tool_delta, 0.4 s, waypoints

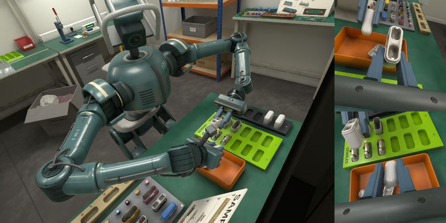R 89 526 418, 55 58 59, 73 0 -68, 22. L 114 527 527, -65 31 -69, -73 1 68, 21. Base. Camera 643, -10 63 77, 99 15 0

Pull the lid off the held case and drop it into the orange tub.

R441510549499480500515 L500500500500500500479 B500500500
